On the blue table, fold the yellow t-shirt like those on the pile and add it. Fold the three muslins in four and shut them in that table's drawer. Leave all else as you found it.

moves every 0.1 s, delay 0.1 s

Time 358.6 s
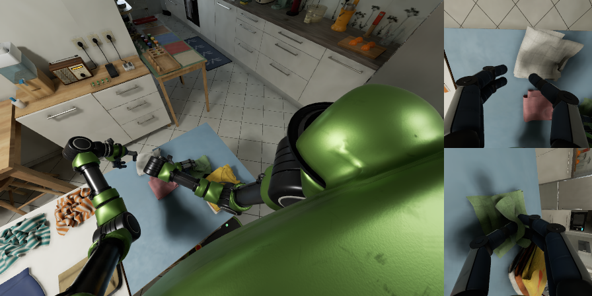C558 R458687339570555546553417519000t500494643i512507645m488507645e509651286 L377673339495599510586500551036t500527645i512474647m488474647e414639256

hold
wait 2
R499501499
R497503499t500502499i500498499m500498499
R494504497499500503500t500493502i500505501m500505501
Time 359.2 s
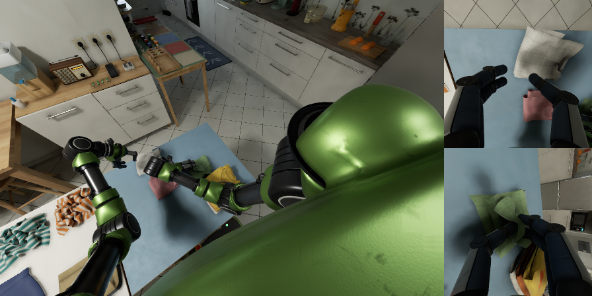C558 R457688339569556546553418520000t500494643i512507645m488507645e509651286 L377673339495599510586500551036t500527645i512474647m488474647e414639256

R492504496497499506500t500491503i500507501m500507502
R490503494495499509500t500485503i500513502m500513502
R487503492494499511500t500493502i500506501m500506501
R485502491493499512500t500493500i500507500m500507500
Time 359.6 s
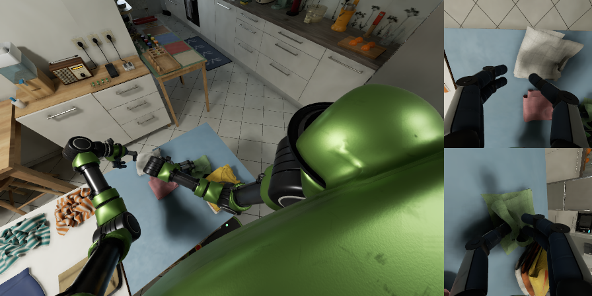C558 R454689338565562544558422523017t500482646i512516647m488516647e508651286 L377673339495599510586500551036t500527645i512474647m488474647e414639256

R484501490492498513500t500497500
R484498490492498514500t500497500i500504500m500504500
R485495489493498514500t500498500m500503500
R487488490494499514500
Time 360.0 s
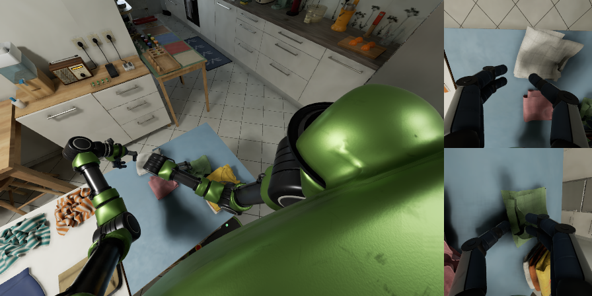C558 R448690335554574540568434531025t500478646i512521647m488521647e509651286 L377673339495599510586500551036t500527645i512474647m488474647e414639256

R491482491496499515500t500498500i500502500m500502500
R497475494498499516500
R503472497499500517500t500498500i500502500m500502500
R506470499499501517500i500502500
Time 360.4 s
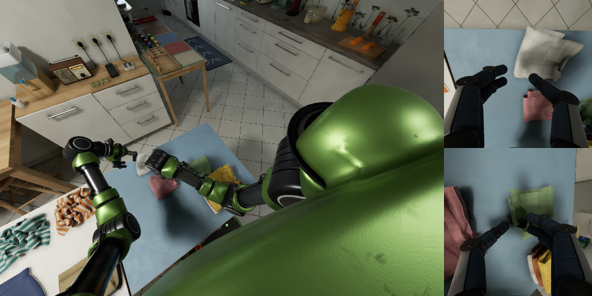C558 R445684332540584537578448534029t500476646i512522647m488523647e512652285 L377673339495599510586500551036t500527645i512474647m488474647e414639256

R509470500499502516500t500498500i500502500m500502500
R516474501499501515500
R523479502500500515500t500498500i500502500m500502500
R528482502500499514500
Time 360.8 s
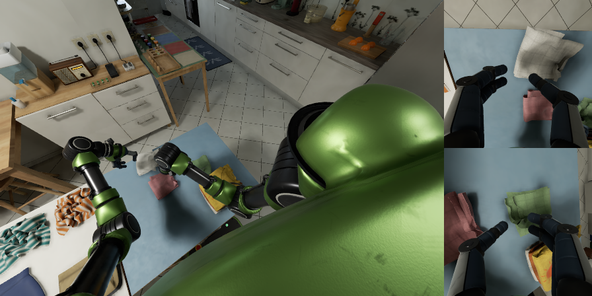C558 R448675332524590535587464534033t500474646i512524647m488525647e519654284 L377673339495599510586500551036t500527645i512474647m488474647e414639256

R531484502500499514500t500498500i500502500
R531484502499499514500t500499500m500501500
R531485502499499514500t500499500m500502500
R531484502500499514500i500501500
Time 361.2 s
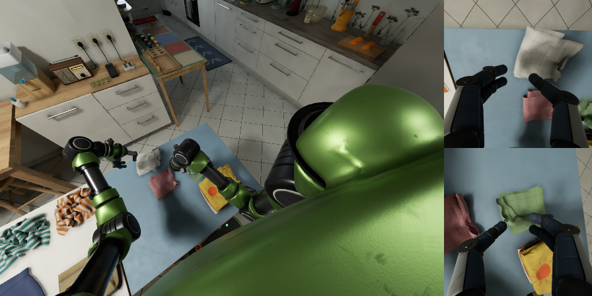C558 R457670333508593535591479535037t500473646i512526647m488526647e531656279 L377673339495599510586500551036t500527645i512474647m488474647e413639256

R531484502500499514500t500498500i500502500
R531484502500499514500m500501500
R529485501500499513500i500501500
R521489500500499509500
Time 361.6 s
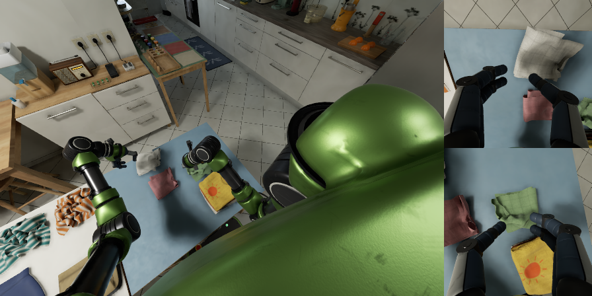C558 R467665334493593535593494536040t500471646i512528647m488528647e541656271 L376673339495599510586500551036t500527645i512474647m488474647e413639256

hold
hold
hold
hold
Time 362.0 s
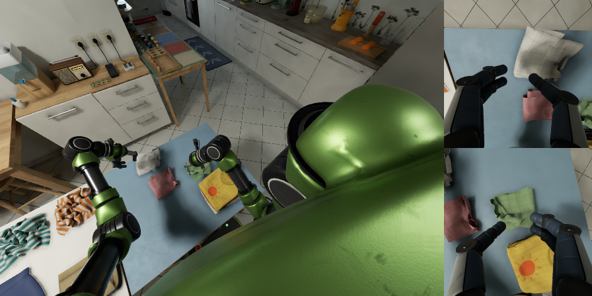C558 R473662333487593535593500537040t500471646i512528647m488528647e546654265 L379672337495599510586500551036t500527645i512474647m488474647e415638255

hold
L500504502499502500500
L500510505498504499500
L499517508497505498500
